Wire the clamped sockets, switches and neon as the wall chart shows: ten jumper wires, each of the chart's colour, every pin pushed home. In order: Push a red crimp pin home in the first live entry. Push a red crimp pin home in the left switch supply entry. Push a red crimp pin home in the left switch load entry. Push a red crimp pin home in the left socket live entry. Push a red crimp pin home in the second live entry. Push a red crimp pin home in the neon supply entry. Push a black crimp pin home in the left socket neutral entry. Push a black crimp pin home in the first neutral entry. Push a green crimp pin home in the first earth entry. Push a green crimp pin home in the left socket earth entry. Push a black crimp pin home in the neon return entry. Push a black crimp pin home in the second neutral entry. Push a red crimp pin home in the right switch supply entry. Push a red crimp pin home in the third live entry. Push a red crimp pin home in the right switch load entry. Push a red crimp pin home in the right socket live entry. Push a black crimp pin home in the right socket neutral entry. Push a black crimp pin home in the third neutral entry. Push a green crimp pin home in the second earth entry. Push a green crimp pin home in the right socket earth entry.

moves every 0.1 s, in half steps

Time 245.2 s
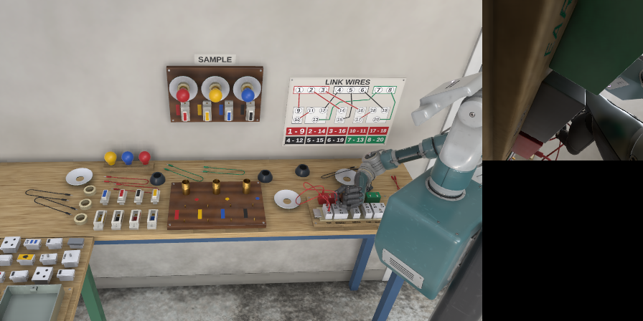C538 R591746508404518478522501402000t517539607i519553609m506545563r490543556l478542551e687683514

R497506497
hold
hold
R500504497
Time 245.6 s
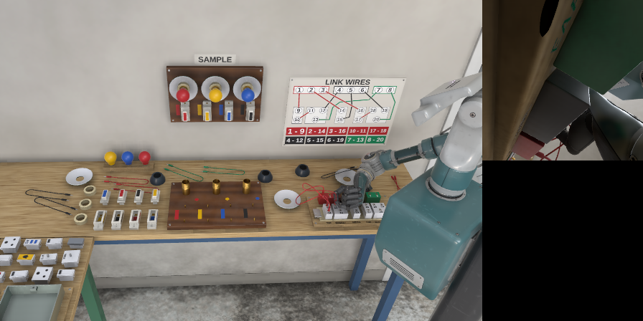C538 R590747508404518478522501403000t517539607i519553609m506545563r490543556l478542551e686684514

hold
R500500497
R500496497
hold
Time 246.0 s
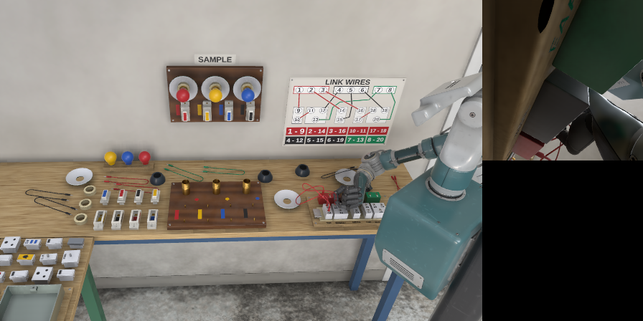C538 R590747508404518478522501403000t517539607i519553609m506545563r490543556l478542551e686683514

R500496494
R499502493
R499506496
hold
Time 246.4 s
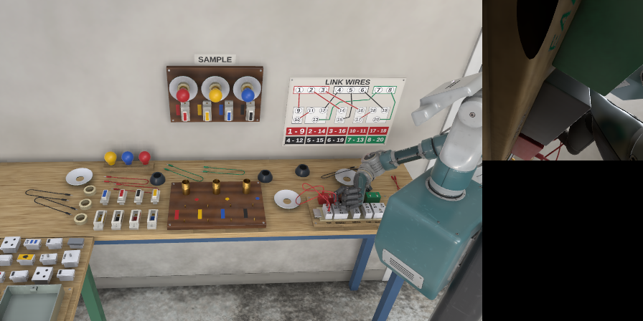C538 R590747508404518478522501403000t517539607i519553609m506545563r490543556l478542551e686684514

R500504497
hold
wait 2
R500500497
R501496499
